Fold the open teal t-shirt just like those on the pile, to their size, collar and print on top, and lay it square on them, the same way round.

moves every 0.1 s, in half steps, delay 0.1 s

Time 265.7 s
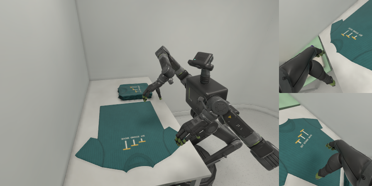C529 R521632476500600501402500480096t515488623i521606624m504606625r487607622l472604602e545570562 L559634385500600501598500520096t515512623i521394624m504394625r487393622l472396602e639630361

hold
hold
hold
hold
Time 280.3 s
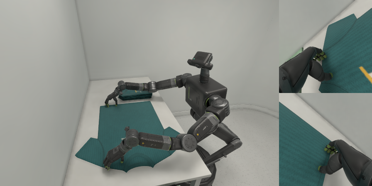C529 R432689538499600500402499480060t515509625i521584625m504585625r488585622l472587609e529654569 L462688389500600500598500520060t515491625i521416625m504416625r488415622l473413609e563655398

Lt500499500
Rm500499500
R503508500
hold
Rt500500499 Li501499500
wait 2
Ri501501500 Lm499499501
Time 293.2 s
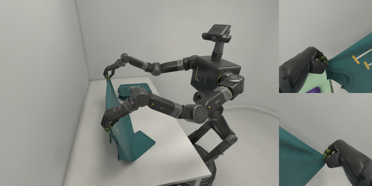C529 R431617537476597495405475481000t512547620i517560626m502560625r488553622l473555609e535607566 L462617387475597495595525519000t516450620i519438627m503445624r488449622l473447609e569607402

R503454500e501448489 L503454500e496448511
R501462502500500500500e501452489 L503460500e498454510
R503474500e501466489 L503474500e497466508
R503484500e499480490 L503484500e494482508
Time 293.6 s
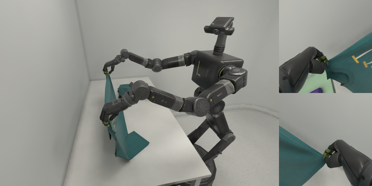C529 R431609537476597495405475481000t512547620i517560626m502560625r488553622l473555609e536597565 L461609387475597495595525519000t516450620i519438627m503445624r488449622l473447609e569598404

Re499496493
R504496502
R504494502500500500500 L504494502500500500500
hold
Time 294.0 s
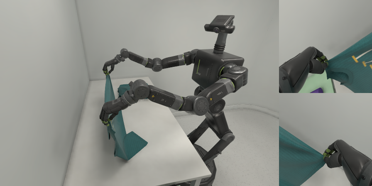C529 R431609537476597495405475481000t512547620i517560626m502560625r488553622l473555609e536596564 L461608387475597495595525519000t516450620i519438627m503445624r488449622l473447609e569596405

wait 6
R504496502
hold
R504494502 L504494499
R503490500500500503500 L504490499498500504500
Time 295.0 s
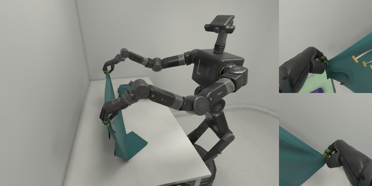C529 R431608537476597495405475481000t512547620i517560626m502560625r488553622l473555609e536596564 L461608387475597495595525519000t516450620i519438627m503445624r488449622l473447609e568596405

R503486497498500507500 L503484497498500507500
R503484497498500510500 L503482497498500510500
R503480497498500513500 L502478496499500511500
R503474497498500513500 L502476496498500513500
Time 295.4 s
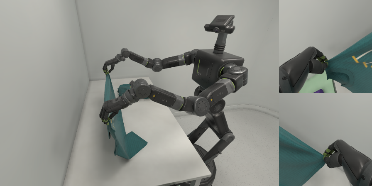C529 R431607537472596494406472481000t512547620i517560626m502560625r488553622l473555609e537597564 L461606387472596494594529519000t516450620i519438627m503445624r488449622l473447609e569597404

R502470496497500515500 L502472496496500514500
R500468494496500517500 L502470493496500517500
R500466494496500520500 L501464492496500520500
R499460493497500521500 L499460493497500521500
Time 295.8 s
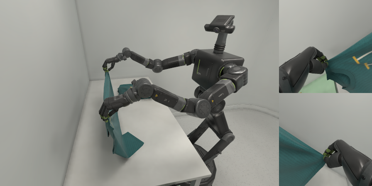C529 R430601536463592493409462482000t512547620i517560626m502560625r488553622l473555609e538600566 L461601386463592492591538518000t516450620i519438627m503445624r488449622l473447609e571599402

R498456494495500522500 L496456493495500522500
R496454493494500524500 L496454493495500522500
R495452494494500524500 L495452491495500525500
R493452492495500525500i502476489 L495452491495500525500i501528488
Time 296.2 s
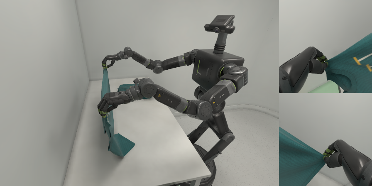C529 R428593534449586490416448483000t512548620i517560626m502560626r488553622l473555609e538602566 L459593384449586489584552517000t516450620i519438627m503445624r488449622l473447609e572601401

R493450492495500525500 L494450490495500525500
R495450491497500524500r500499500 L494448490497500524500
R493448492495500522500i496477490l500499500 L492448491495500522500t503473483
R492446491494500524500m502487494 L492448491494500524500
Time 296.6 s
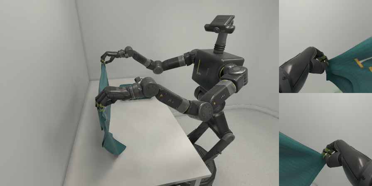C529 R426582532434574487427433485000t515549620i525558625m503560625r488553622l473555609e538602566 L456582381434574487573567515000t517450620i521438627m503445625r488449622l473447609e573601401

R489446491494500524500 L491446492495500525500m501510495
R489446491494500524500m502486494 L491446492497500524500
R489448494495500522500t508527484 L489446494495500522500
R490452495497500521500 L489452494496500520500
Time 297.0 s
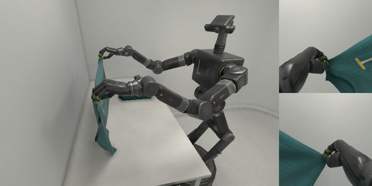C529 R423571530423562484439422488000t512549620i519559626m503561626r488552622l473554609e538601563 L453571379423562485561578512000t517450620i521438627m503445624r488449622l473447609e572599401

R490458495497500518500i501476489m502485493r500499500 L490456495496500517500
R490460495497500515500 L492460494497498515500t503473483
R493464495498500513500 L493466495498498513500
R495470497498500510500 L495470497498500513500
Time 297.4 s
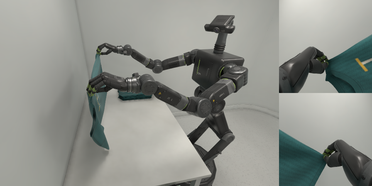C529 R420564529417554483447416489000t512550620i520559626m503561627r488552622l473554609e537599561 L451564378418554483553584511000t517450620i521438627m503445624r488449622l473447609e570596402

R496476498498500510500 L496474498498500510500
R497478500497500508500 L497478497498500507500
R499484498500500506500 L499484498500500506500
R502490499500500503500
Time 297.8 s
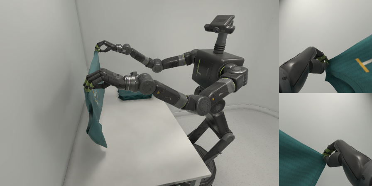C529 R418559528414548482453412490000t513550620i520559626m503561627r488552622l473554609e536596560 L449559377414548482547587510000t517450620i521438627m503445624r488449622l473447609e569594402

R503496500
hold
L504496502
hold
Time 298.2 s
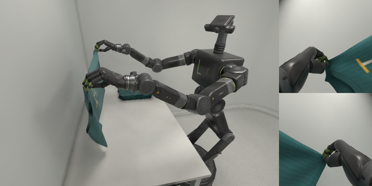C529 R418558527414547482454412490000t513550620i520559626m503561627r488552622l473554609e536596559 L449558377414547482546588510000t517450620i521438627m503445624r488449622l473447609e569593402

hold
R505498503 L505496503
R504498505
hold
hold
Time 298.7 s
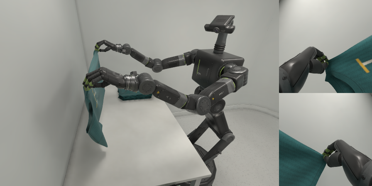C529 R418558528414547482454412491000t513550620i520559626m503561627r488552622l473554609e536596559 L449558377414547482546588510000t517450620i521438627m503445624r488449622l473447609e569593402

R504496502
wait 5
R504498502
R510500502 L508500503499500498500
R514504504 L514504504
R520508504500500497500 L520508504500500497500
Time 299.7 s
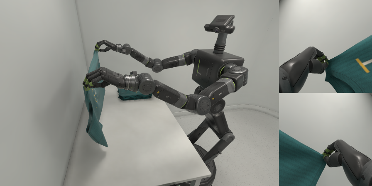C529 R419558528414547482454412490000t513550620i520559626m503561627r488552622l473554609e536597560 L449558377414547482546588509000t517450620i521438627m503445624r488449622l473447609e569594402

R522508505 L521508506
R522510505500500497500 L522512507500500497500
R524514506500500497500 L525512508500500497500
R526516506502500496500 L528516508500500497500
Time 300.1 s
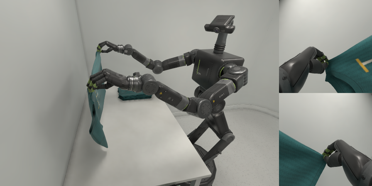C529 R422561529414549482452413490000t513550620i520559626m503561627r488552622l473554609e537601561 L453561378415549482548587509000t517450620i521438627m503445624r488449622l473447609e571598401

R531518505502500496500 L531516508502500496500
R534518505502500496500 L533520508
R535520507502500496500 L535520507502500496500
R538522510500500494500 L538524510500500494500
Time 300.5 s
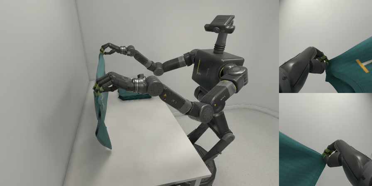C529 R428565529416551483450414490000t513550620i520559626m503561627r488552622l473554609e540607564 L458564379416551483550586510000t517450620i521438627m503445624r488449622l473447609e575605400

R539524509500500494500 L538524510500500494500
R542528509500500494500 L542528509500500494500
R543530510500500494500 L545528509500500494500
R546532511500500494500 L546530511502500493500
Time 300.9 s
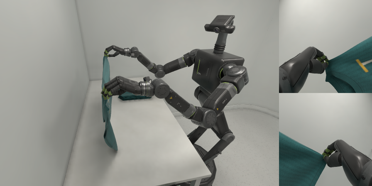C529 R435570531418554483447416489000t513550620i520559626m503561627r488552622l473554609e544613567 L465570381418554483553584511000t517450620i521438627m503445624r488449622l473447609e580612399

R549532511500500494500 L549532511502502493500
R549534511502500493500 L550536509502500493500
R552536511502500493500 L552538511500500494500
R553538510502500493500 L553538512502500493500
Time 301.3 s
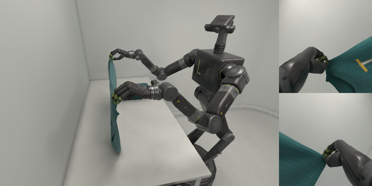C529 R444577533420558484443418489000t513550620i520559626m503561627r488552622l473554609e549621571 L475577383420558483557581511000t517450620i521438627m503445624r488449622l473447609e587619397

R553540512502500493500 L552538511502500493500
R553540512502500493500 L553538510502500493500
R552540511502500493500 L553540510502500493500
R552540511501500492500 L553540512502500493500
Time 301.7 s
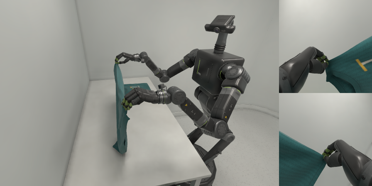C529 R455586535423561485440421488000t513550620i520559626m503561627r488552622l473554609e557628575 L485586385423562484560579512000t517450620i521438627m503445624r488449622l473447609e596626396

R552540511501500492500e538524528 L552540511501500492500
R552540511502500493500e540524529 L550540509501500492500
R550542509502500493500 L550540509502502493500
R550542512502500493500 L552542511502502493500
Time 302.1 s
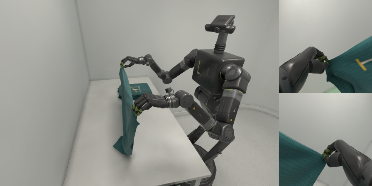C529 R466596537426566485436425487000t513550620i520559626m503561627r488552622l473554609e567635581 L497596387427566485565575513000t517450620i521438627m503445624r488449622l473447609e609634395

R549542511502500493500 L550542512501500492500
R549542511501500492500 L549542511501500492500
R549544511501500492500 L549542511502500493500
R549544511502500493500 L550542509502500493500
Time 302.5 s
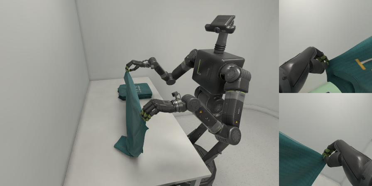C529 R475604539429569486432428487000t513550620i520559626m503561627r488552622l473554609e574639584 L505604389429569485568572513000t517450620i521438627m503445624r488449622l473447609e617637396

R550544512502500493500 L550542512502500493500
R549542511502500493500 L549542511501500492500
R549542511502500490500 L549544511501500492500
R548544509502500490500 L548544509501500492500
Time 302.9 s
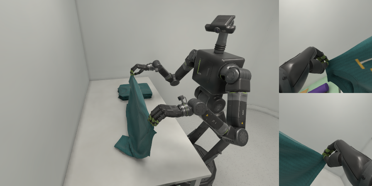C529 R486614541433573487428432486000t513550620i520559626m503561627r488552622l473554609e587644588 L516614391433573486572568514000t517450620i521438627m503445624r488449622l473447609e631641397

R548544509502500493500 L548544509502500493500
R546546511502500493500 L548544509502500493500
R546544511501500492500 L546544511502500493500
R546544511501500492500 L546544511502500490500
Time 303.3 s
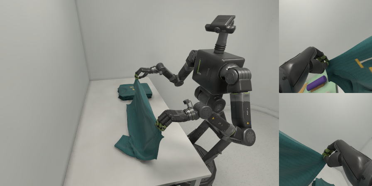C529 R494622543436576488425435485000t513550620i520559626m503561627r488552622l473554609e596646590 L525622393436576487575565515000t517450620i521438627m503445624r488449622l473447609e640643400

R546546511501500492500 L545546509502500490500
R545548509502500493500 L545546509501500492500
R545546509503500492500 L545546509502500493500
R545546509502500490500 L545546509502500493500
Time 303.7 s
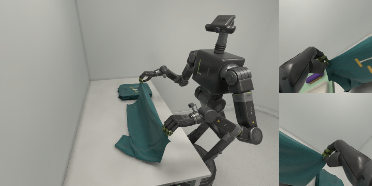C529 R504632545440579488422439485000t513550620i520559626m503561627r488552622l473554609e609647592 L534631395441580488578560516000t517450620i521438627m503445624r488449622l473447609e651643403

R543546510501500492500 L543546508501500492500
R542548509502500493500 L542548509501500492500
R542550509503500492500 L542550509501500492500
R542552509502500490500 L542550509502500490500
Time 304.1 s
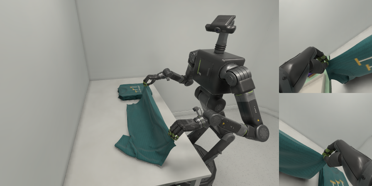C529 R513641547445583489419444484000t513550620i520559626m503561627r488552622l473554609e621646593 L544641396445583488581556516000t517450620i521438627m503445624r488449622l473447609e663642407

R539550509501500492500 L541550507503500492500
R539550509501500492500 L539550509503500492500
R539550509501500492500 L539550509501500492500
R539552509502500493500 L539550509501500492500
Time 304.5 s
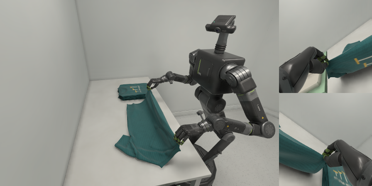C529 R522651548449586490416448483000t513550620i520559626m503561627r488552622l473554609e633644594 L553652398450586490584551517000t517450620i521438627m503445624r488449622l473447609e673640412

R538552510502500493500 L539550509502500493500
R536550508502500493500 L538550507502500493500
R535546507502500493500 L535548507502500493500
R532544507502500493500 L532544507502500493500
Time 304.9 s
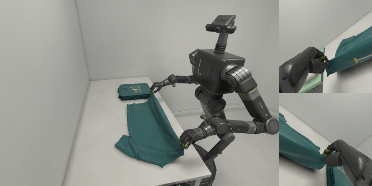C529 R531662550454588491414453483000t513550620i520559626m503561627r488552622l473554609e643641593 L561662400454588490586547517000t517450620i521438627m503445624r488449622l473447609e681637416

R532542507502500493500 L532542507500500494500
R531540508500500494500 L531540505500500494500
R529538506500500494500 L528538505500500494500
R526536506 L525534505500500494500
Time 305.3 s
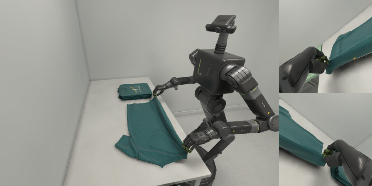C529 R538671552457590492412456482000t513550620i520559626m503561627r488552622l473554609e651638592 L568671401457590491588544518000t517450620i521438627m503445624r488449622l473447609e687634419

R522532505502500496500 L524534506
R522530505 L522530505500500497500
R520526504500500497500 L521526506500500497500
R521526506 L520524504
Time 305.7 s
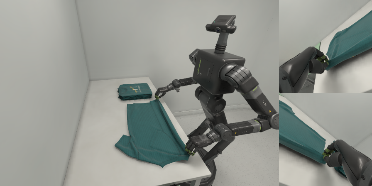C529 R543677553459591492411459482000t513550620i520559626m503561627r488552622l473554609e655636590 L574677402460591491589541518000t517450620i521438627m503445624r488449622l473447609e690632421

R518522506 L520522504
R517520504 L517520504
R514516504 L514516504
R511516504 L513514502
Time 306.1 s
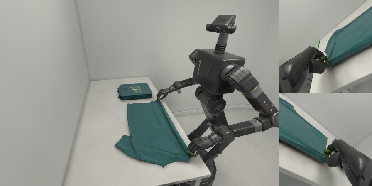C529 R547682554460591492410459482000t513550620i520559626m503561627r488552622l473554609e659634589 L578682403460591491590541518000t517450620i521438627m503445624r488449622l473447609e693630423

R510512502 L510512502
R506508500
L500502500
hold
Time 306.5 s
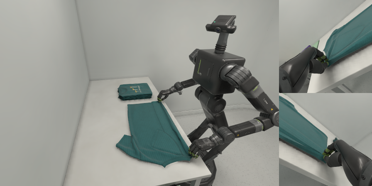C529 R550685554460591492410459482000t513550620i520559626m503561627r488552622l473554609e661633588 L580685404460591491590541518000t517450620i521438627m503445624r488449622l473447609e694629423

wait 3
R494500500 L496500498
R493500498 L493502498
hold
R497500500
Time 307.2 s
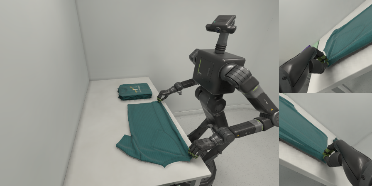C529 R549685554460591492410459482000t513550620i520559626m503561627r488552622l473554609e660633588 L579685403460591491590541518000t517450620i521438627m503445624r488449622l473447609e693630423

hold
hold
R498502501500498497500t507525485i499477490m501486493 L498502501503500497500t503475484i498527488m502508495
R498504501500498494500t505513493i500484493m501490495r500503500l500502500 L498504501503498495500t501487493i499520493m501505498r500497500l500498500
R500504500501500492500t502491502i498498498m501499498r500508500l500506500 L500502500502498493500t498508502i498506497m501496500r500492500l500493500
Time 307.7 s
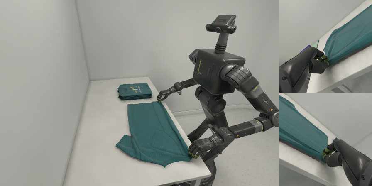C529 R549685554461592492410460481000t515550620i525558626m503559626r488552622l473554609e660633589 L580685403461592492590540518000t519450620i524438627m504445624r488449622l473446609e693630423

R500502500501500492500t500485504i497500499m501499499r500507500l500507500 L500498500502500493500t496514504i497504499m500496501l500494500
R500498500502500493500t501478505i497506500m501505500r500509500l500507500 L500498500502500493500t497522504i498498499m500490501r500491500l500493500
R500498500502500493500t501484503i499504500m500503500r500504500 L500498500501500492500t497515503i500499500m500496501r500497500l500496500
R500498500502500493500t500489501i499508500m500507500r500507500l500508500 L498498501501500492500t499510500i500494499m500494500r500493500l500492500
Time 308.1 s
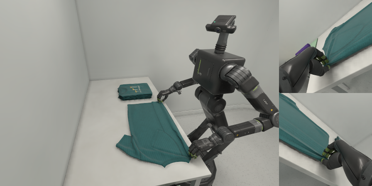C529 R549686554466594493408465481014t515532624i521561625m504561625r488561622l473562609e658633591 L580686404466594493592535519014t515467624i521439626m504438625r488439622l473439609e693630422

R500498500502500493500t500499500i500502500m500502500r500502500l500504500 L498498501502500493500t500501500i500498500m500499500r500498500l500496500
R500498500502500493500t500497499i500506500m500506500r500507500l500507500 L498498501502500493500t501504500i500493500m500494500r500493500l500493500
R500498500502500493500t500499499i500502500m500503500r500503500l500503500 L500498500502500493500t501501500i500497500m500498500r500497500l500497500
R498498501502500493500t500494500i500507500m500507500r500507500l500507500 L500498500502500493500t500506500i500493500m500493500r500493500l500493500
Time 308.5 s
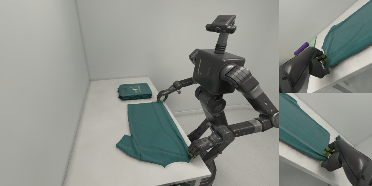C529 R550686554470595494407470481026t515526624i521567625m504567625r488567622l473569609e657633592 L580685404470595494593530519025t515473625i521434625m504434625r488433622l472431609e692630421

R498498501501500492500t500497500i500503500m500503500r500503500l500503500 L501498502502500493500t500501500i500498500m500499500r500499500l500498500
R500498500501500492500t500493500i500506500m500506500r500507500l500507500 L500498503501500492500t500506500i500494500m500494500r500494500l500494500
R500496500502500493500t500497500i500502500m500502500r500503500l500503500 L498496501501500492500t500502500i500498500m500498500r500498500l500499500
R498488501502500493500t500495500i500505500m500505500r500504500l500505500 L499488498502500493500t500507500i500494500m500494500r500494500l500494500
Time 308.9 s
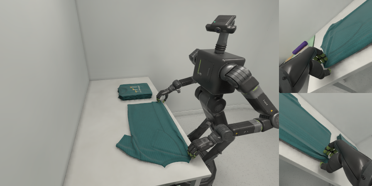C529 R551685554476597495405475481038t515520624i521573625m504573625r488575622l472577609e655633594 L581685404476597495595524520036t515478625i521428625m504428625r488427622l472425609e691631420

R497478503501500492500i500503500m500503500l500502500 L500476494502500493500t500502500i500499500m500499500r500499500l500499500
R497462505502500490500t500495500i500505500m500505500r500504500l500504500 L500462494502500490500t500506500i500494500m500494500r500494500l500494500
R495452507502500487500t500498500i500502500m500502500l500502500 L498452494502500487500t500502500i500498500m500498500r500498500l500498500
R492440507503500485500t500497500i500502500m500503500r500503500l500503500e457492542 L495442494503500485500t500504500i500496500m500496500r500496500l500496500
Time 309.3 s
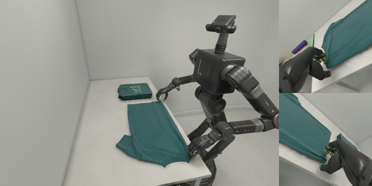C529 R551680555481598496404481480047t515516624i521578625m504578625r488578622l472580609e652633597 L582680403481598496596519520044t515483625i521424625m504424625r488423622l472421609e691629417

R487438503504500483500e443496544 L489436496504500483500
R474438501503500485500m500501500e427506534 L475436495503502485500m500498500
R462444496504500486500 L461444497503502485500
R451450492502500487500 L449452496502500487500
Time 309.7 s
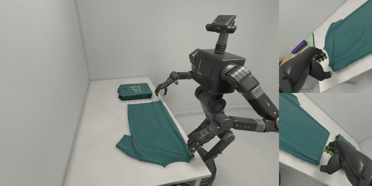C529 R547667556492600498402492480050t515514624i521579625m504580625r488580622l472582609e637634606 L578667402493600499598508520049t515485625i521421625m504421625r488421622l472419609e682629404

R444458490502500490500 L442458497502500490500
R438466490501500492500 L438464495502500493500
R440472488502500493500 L438472498502500493500
R441476490 L439476500
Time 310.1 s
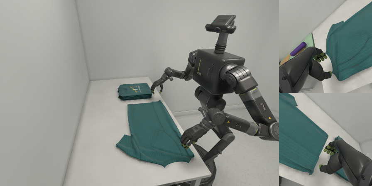C529 R537660554498600499402498480050t515514624i521579625m504579625r488580622l472582609e622637606 L568660402498600500598502520050t515485625i521421625m504421625r488420622l472419609e670631396

R447482490500500497500 L445482500500500497500
R458488491 L456488501
R469492492 L469492500
R483494496 L482494500
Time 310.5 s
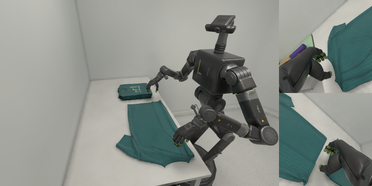C529 R527657552500600500402500480050t515514624i521579625m504579625r488580622l472582609e607639604 L558657402500600500598500520050t515485625i521421625m504421625r488420622l472419609e655633391

hold
R498500501
R498500501
hold
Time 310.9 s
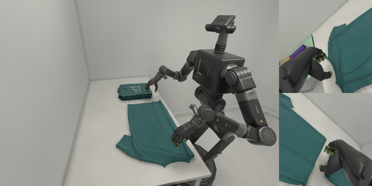C529 R526657551500600500402500480050t515514624i521579625m504579625r488580622l472582609e605639603 L557657402500600500598500520050t515485625i521421625m504421625r488420622l472419609e653633390

R494500500t500501500m500499500l500499500 L491500502t500499500i500501500m500501500r500501500l500501500
R487500498 L480500507
R480500496t500503500i500499500r500499500l500499500 L467500510
R472500495t501507500i500497500m500499500 L455500512
